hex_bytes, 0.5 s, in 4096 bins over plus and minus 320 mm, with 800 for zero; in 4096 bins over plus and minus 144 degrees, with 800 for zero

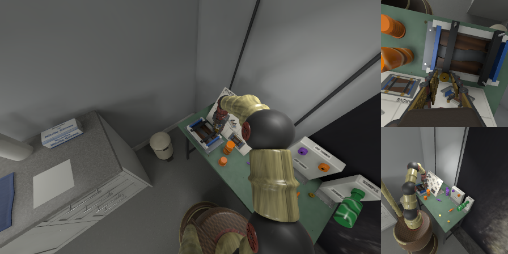R 194 789 496, 0 100 -1, -77 0 63, 34. Base. Camera 877, 0 84 55, 100 0 0

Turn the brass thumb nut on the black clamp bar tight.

8027FD8008007FE6DEFFF800800800
